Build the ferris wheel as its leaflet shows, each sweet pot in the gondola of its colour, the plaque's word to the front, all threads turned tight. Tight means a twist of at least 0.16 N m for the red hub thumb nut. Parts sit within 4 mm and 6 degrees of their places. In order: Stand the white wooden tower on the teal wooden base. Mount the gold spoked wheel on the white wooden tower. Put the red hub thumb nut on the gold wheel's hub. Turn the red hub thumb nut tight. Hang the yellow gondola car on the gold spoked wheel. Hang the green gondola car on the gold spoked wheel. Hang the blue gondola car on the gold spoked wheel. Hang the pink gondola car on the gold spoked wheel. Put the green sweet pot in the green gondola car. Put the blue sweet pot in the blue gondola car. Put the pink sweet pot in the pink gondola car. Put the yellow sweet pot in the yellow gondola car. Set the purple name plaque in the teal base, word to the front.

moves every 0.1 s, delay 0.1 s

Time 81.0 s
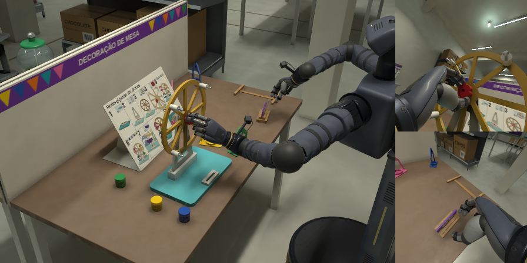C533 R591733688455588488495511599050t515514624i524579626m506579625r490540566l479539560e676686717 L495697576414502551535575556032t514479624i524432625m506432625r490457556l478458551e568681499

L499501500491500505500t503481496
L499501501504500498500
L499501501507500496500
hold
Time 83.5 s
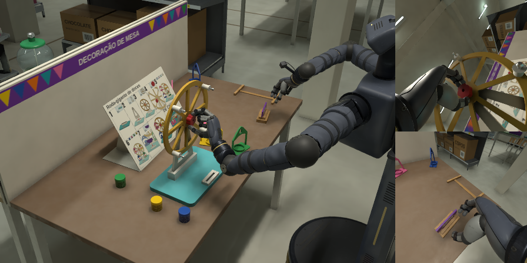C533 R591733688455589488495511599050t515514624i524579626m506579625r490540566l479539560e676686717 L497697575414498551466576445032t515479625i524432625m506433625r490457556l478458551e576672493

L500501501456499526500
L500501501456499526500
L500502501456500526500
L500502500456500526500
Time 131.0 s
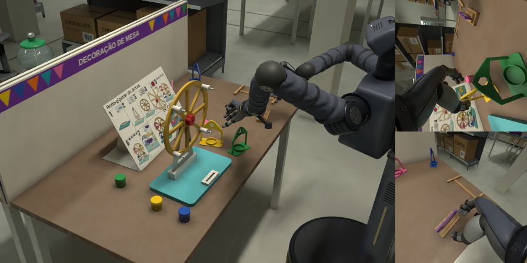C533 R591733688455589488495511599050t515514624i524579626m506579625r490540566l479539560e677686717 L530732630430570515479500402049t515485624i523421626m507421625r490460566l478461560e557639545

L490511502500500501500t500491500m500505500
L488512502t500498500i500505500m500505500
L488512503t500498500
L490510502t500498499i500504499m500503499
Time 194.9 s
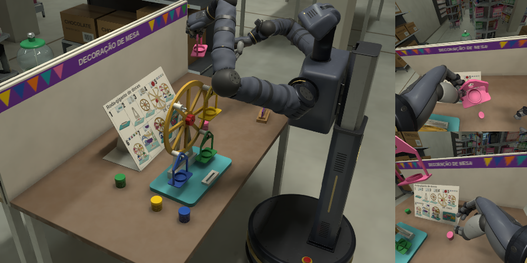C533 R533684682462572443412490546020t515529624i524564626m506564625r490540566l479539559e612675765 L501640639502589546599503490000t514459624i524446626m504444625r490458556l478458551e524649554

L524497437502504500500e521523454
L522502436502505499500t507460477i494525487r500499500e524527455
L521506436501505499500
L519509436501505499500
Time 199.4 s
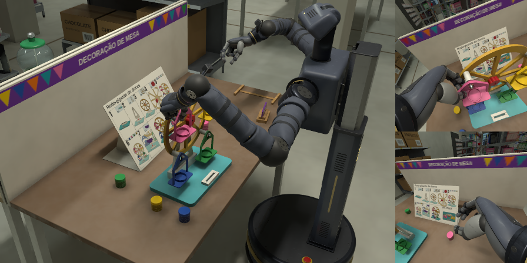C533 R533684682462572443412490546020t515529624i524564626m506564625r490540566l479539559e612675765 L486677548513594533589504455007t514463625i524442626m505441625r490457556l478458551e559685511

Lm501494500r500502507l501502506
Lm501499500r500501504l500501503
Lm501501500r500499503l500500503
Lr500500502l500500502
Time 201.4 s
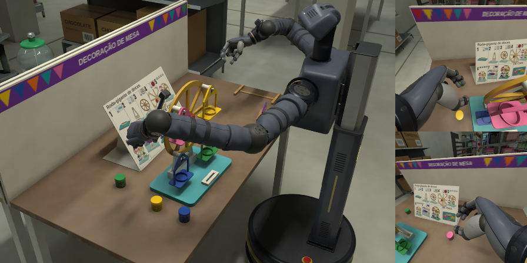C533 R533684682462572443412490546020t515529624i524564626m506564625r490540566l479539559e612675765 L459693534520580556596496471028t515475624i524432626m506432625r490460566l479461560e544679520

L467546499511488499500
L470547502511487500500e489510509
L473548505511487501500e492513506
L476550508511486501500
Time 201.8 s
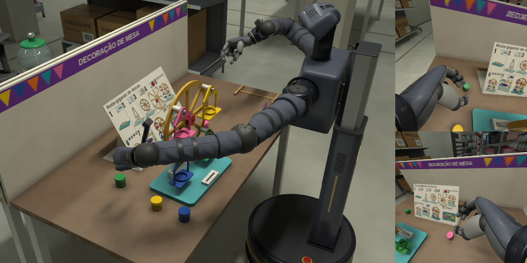C533 R533684682462572443412490546020t515529624i524564626m506564625r490540566l479539559e612674765 L445713535511570571599498487028t515475624i524432626m506432625r490460566l479461560e537683525

L478550511510485501500
L482546513509485501500e505521497
L486542514508486501500e506523496
L489539515507487502500e508523497
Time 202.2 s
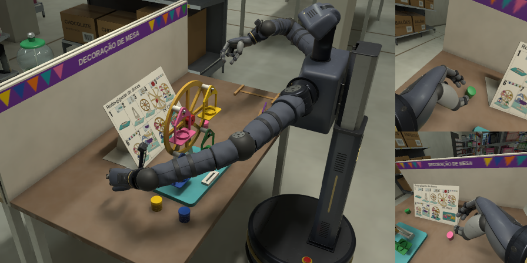C533 R533684682462572443412490546020t515529624i524564626m506564625r490540566l479539559e612675765 L436733540494559581600499507028t515475624i524432626m506432625r490460566l479461560e536691526

L490535517506488502500e507522498
L493529515505490501500e507519499
L495520513504493501500e506515500
L497511510502495501500e504509499
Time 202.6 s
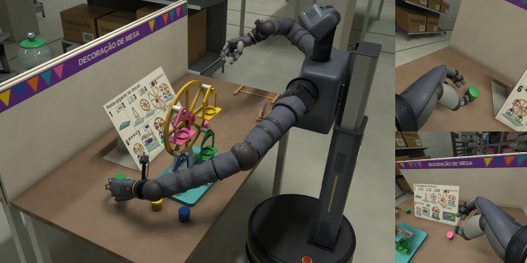C533 R533684682462573443412490546020t515529624i524564626m506564625r490540566l479539559e612675765 L431747546480551584597500523028t515475624i524432626m506432625r490460566l479461560e539701525

L499506506501497500500e503505499
L500502504e502503499
hold
L500500501
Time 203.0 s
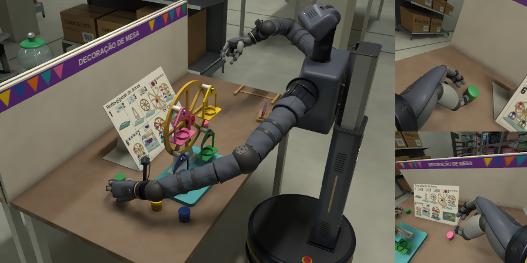C533 R533684682462572443412490546020t515529624i524564626m506564625r490540566l479539559e612675765 L431749549477550583596500527028t515475624i524432626m506432625r490460566l479461560e540704525

hold
hold
L500502503500499500500t500508501i500491500m500491500
L499504507t500512501i500487500m500487500
L497506511
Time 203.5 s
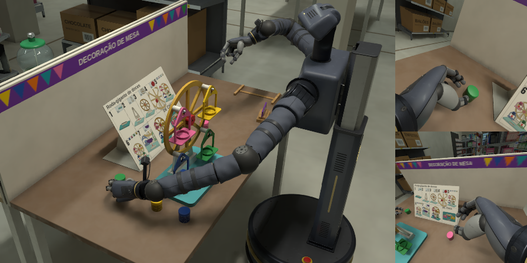C533 R533684682462572443412490546020t515529624i524564626m506564625r490540566l479539559e612675765 L430750549477550583596500527031t515476624i524430626m506430625r490460566l479461560e540704525

L496507514e498511506
L496508515e499515507
L497509514
L497507512
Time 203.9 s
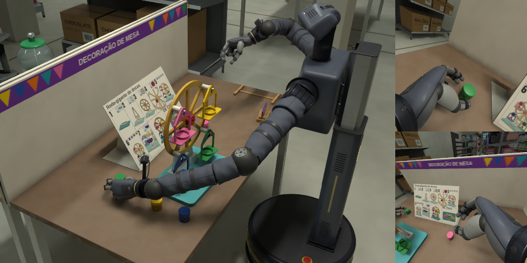C533 R533684682462572443412490546020t515529624i524564626m506564625r490540566l479539559e612674765 L429753555476550583596500528053t515487625i524419626m506419625r490460566l479461560e540708527

L498504509
L499503505e500506502
Le501507502
hold
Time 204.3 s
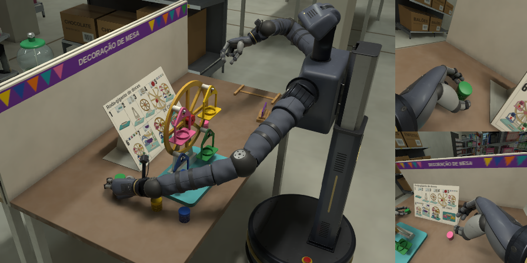C533 R533684682462572443412490546020t515529624i524564626m506564625r490540566l479539559e612675765 L428755558476550583596500528053t515487625i524419626m506419625r490460566l479461560e539711529

hold
hold
hold
Lt500493500i500508500m500508500
Li500510500m500510500
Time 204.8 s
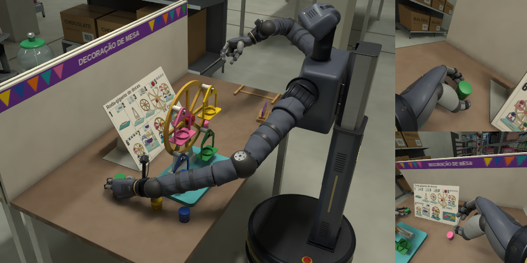C533 R533684682462572443412490546020t515529624i524564626m506564625r490540566l479539559e612675765 L428755559476550583596500528053t515487625i524419626m506419625r490460566l479461560e539712529

Lt500493500i500506500m500505500
Lt500498500i500502500m500501500
Lt501494499i500504499m500502499r500500499l500500499
Lt501488497i499507498m500506498r500500497l500500498
Lt501483496i499510498m500508498l501500497
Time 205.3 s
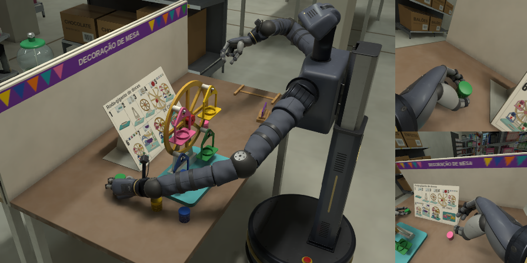C533 R533684682462572443412490546020t515529624i524564626m506564625r490540566l479539559e612675765 L428755559476550583596500528038t515480625i524427626m506426625r490460566l479461560e539712529

Lr500500497
Lr500500497l501499497
Lm500507498
L500495500r500500497l500500498e502503499
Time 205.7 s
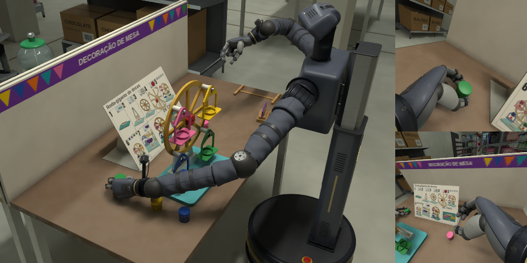C533 R533684682462572443412490546020t515529624i524564626m506564625r490540566l479539559e612675765 L428755559476550583596500528035t515478624i524429625m506428625r491460562l479461556e539712529

L500486500t502486497m500506498r500500497l500500498e504500496
L500479500t502487497i499507498l500500498
L500475500i499507499m500506499r499499497l500499498
L501476500501499499500t501488498m500505499l500499498
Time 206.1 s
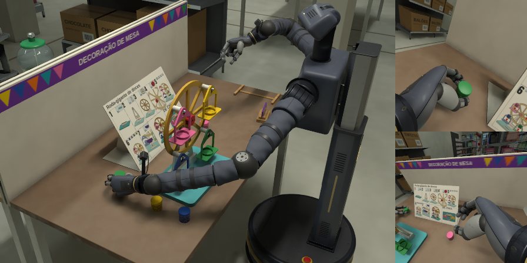C533 R533684682462573443412490546020t515529624i524564626m506564625r490540566l479539559e612675765 L428752559476550583596500528035t515478624i524429625m506428625r491460559l479461554e540711528

L502478498502496498500t501486497m500506499
L503480495503493495500i499508498r500499499l500499499
L504482490505490493500t501488498i499507499m500505499r500498499
L505485485506487492500t501489498i499506499l500499499
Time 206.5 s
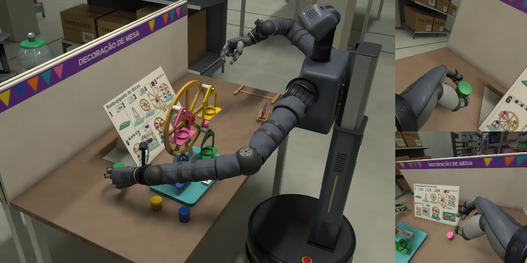C533 R533684682462572443412490546020t515529624i524564626m506564625r490540566l479539559e612675765 L428741558473549583594495533035t515478624i524429626m506428625r490459557l479459552e543703523

L505489482507487490500t501490498m500504499
L505490481508487490500i500505499
L506490482508487491500t501491499
L507491485507488492500t501492499m500503499
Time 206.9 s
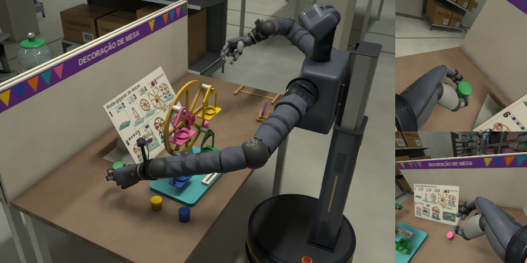C533 R533684682462572443412490546020t515529624i524564626m506564625r490540566l479539559e612675765 L430735550464545582584479549035t515479624i524429626m506428625r490458556l478458551e546692518

L507490488506489494500
L506491491505492496500i499504499
L504494494504495497500t502492499
L503496497503497498500l500500501
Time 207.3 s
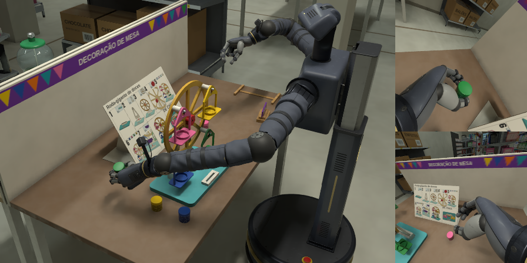C533 R533684682462572443412490546020t515529624i524564626m506564625r490540566l479539559e612675765 L433731545455541579573467559036t515479624i524429626m506428625r490458556l478458551e550684516

L502497498501498498500
L501498499501499499500t501490498i500505499
Lm499504499l501500500
hold
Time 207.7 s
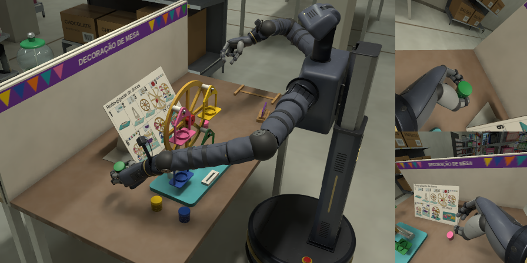C533 R533684682462572443412490546020t515529624i524564626m506564625r490540566l479539559e612675765 L433730544453540579570463561036t515479624i524429625m506428625r490457556l478458552e551682515

hold
Lt500490498i499506499 B497500500
Lt500489498 B487500500
B474500500
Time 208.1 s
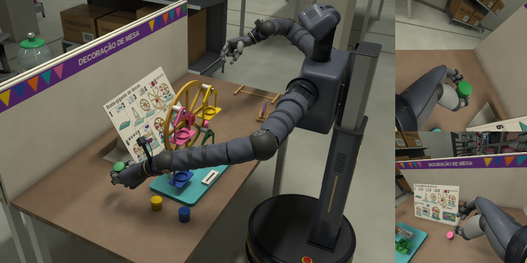C533 R533684682462573443412490546020t515529624i524564626m506564625r490540566l479539559e612675765 L433730543453539579570463561035t515479624i524429625m506428625r490457556l478458551e551682515

Lr500499499 B462500499
Lt501490498 B451500499
R503499499500500500500 L502498499500499500500 B443500498
B439500498
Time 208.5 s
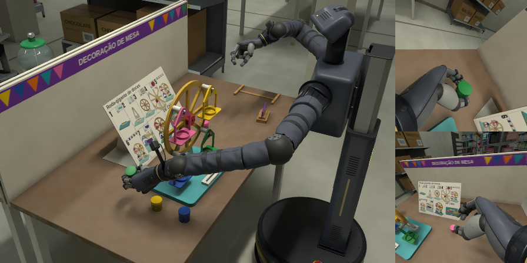C533 R547684675462572443412490546020t515529624i524564626m506564625r490540566l479539559e626675758 L447730537453539579570463561035t515479624i524429625m506428625r490457556l478458551e565682508

B438500498
B439500499
B444500499
B452500499
